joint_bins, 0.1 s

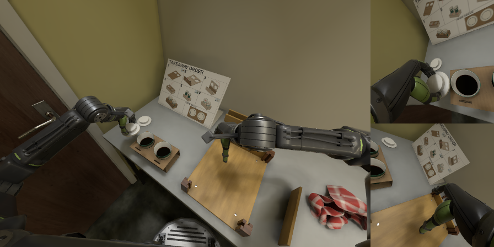R joints 78 45 -82 136 47 -91 81, 394 -106 986, 0 0 -100, 99 14 0, 96, tips 15 -12 123, 24 105 124, 6 106 125, -10 40 66, -22 39 60. L joints 36 58 -34 115 45 -77 40, 491 296 946, 0 0 -100, -100 1 0, 49, tips 15 -13 124, 24 -78 125, 6 -77 125, -10 -42 58, -22 -41 53. Torso joints 443. Base. Camera 102 7 1411, 68 5 -74, 8 -100 0

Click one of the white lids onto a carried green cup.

128 128 128 128 128 128 128 255 128 128 128 128 128 128 128 128 128 128 128 128 128 128 128 128 123 124 139 121 119 138 90 128 128 128 128 128 128 128 128 128 128 128 128 128 128 128 128 128 128 128
